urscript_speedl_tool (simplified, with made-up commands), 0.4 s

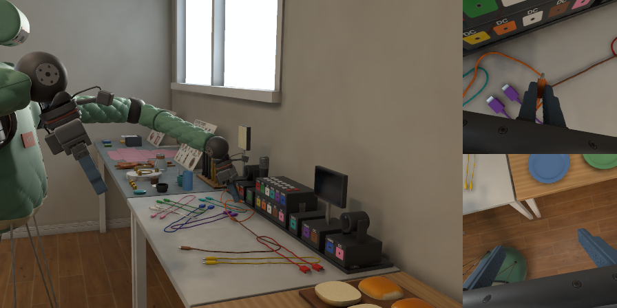R -250 197 837, 39 91 15, 36 0 -93, 110. L 30 461 1684, 38 92 -9, -22 0 -97, 10. Base. Camera 549, 0 17 99, 100 -2 0

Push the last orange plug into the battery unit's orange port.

right: speedl(in_tool([0.000, 0.001, 0.001, 0.00, 0.00, 0.00]), a=5)
right: rq_move(0)
left: speedl(in_tool([0.052, -0.075, 0.072, 0.50, 0.07, -1.18]), a=5)
left: rq_move(255)
set_base([0.000, 0.000, 0.000])
